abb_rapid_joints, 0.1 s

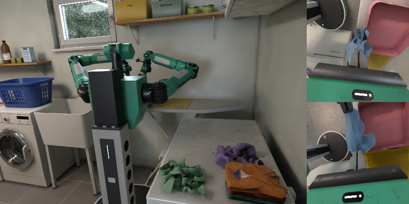R joints 103 27 -73 104 -71 92 -6, 500 -14 277, 1 29 -96, 100 -3 0, 2. L joints 128 40 -104 108 127 -78 -27, 500 109 274, -1 -26 -97, 100 -3 0, 3. Torso joints 555. Base. Camera -1146 -573 551, 93 27 -26, 27 -96 -6
T_ROB_R: MoveAbsJ [102.8,27.1,-72.6,104.3,-71.0,92.5,-5.9], vmax, fine, tool0;
T_ROB_R: g_MoveTo 2.0;
T_ROB_L: MoveAbsJ [127.7,39.8,-104.1,108.3,127.0,-78.2,-27.0], vmax, fine, tool0;
T_ROB_L: g_MoveTo 3.0;
Set_torso [555.1];
Set_base [0.0,0.0,0.0];

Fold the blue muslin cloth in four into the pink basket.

T_ROB_R: MoveAbsJ [101.4,27.7,-73.1,110.7,-72.2,90.0,-1.1], vmax, fine, tool0;
T_ROB_R: g_MoveTo 1.6;
T_ROB_L: MoveAbsJ [127.3,42.8,-104.3,115.4,125.1,-75.7,-23.3], vmax, fine, tool0;
T_ROB_L: g_MoveTo 0.0;
